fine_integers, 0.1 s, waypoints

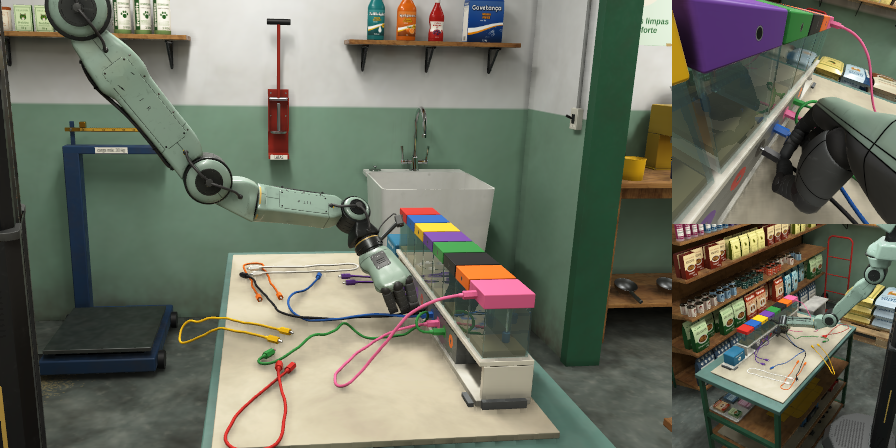R 721 -206 44, 38 -9 -92, -15 -99 3, 0, tips 22 46 129, 25 64 133, 8 54 76, -14 52 68. Base. Camera 32 -1440 595, 37 90 -24, 93 -37 2
72088,-20633,4378,30145,-2163,6081,0,2184,4593,12906,2465,6417,13256,815,5399,7566,-1354,5155,6755,0,0,0

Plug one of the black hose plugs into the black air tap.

72719,-20672,5178,30006,-2031,6275,34,2666,7372,10912,3174,3567,10836,815,5497,7426,-1355,5249,6674,62,-1,5
